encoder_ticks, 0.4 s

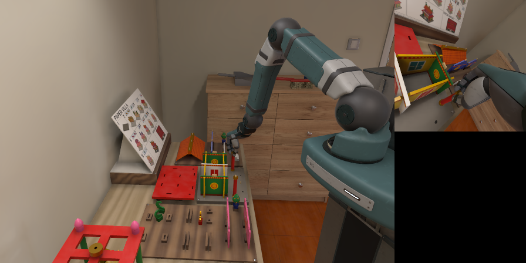R joints 86 58 106 -23 -1, 116 -555 110, -1 -2 -100, 9 -100 2, 9, tips 14 34 124, 21 57 125, 4 61 125. Torso joints 785. Base. Camera 642 480 745, -30 -86 -42, -94 33 -1
3023,2711,3255,1791,2040,9,14,34,124,21,57,125,4,61,125,785,0,0,2048

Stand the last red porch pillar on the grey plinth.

3023,2722,3251,1779,2038,0,16,47,120,21,50,123,4,55,123,785,0,0,2048
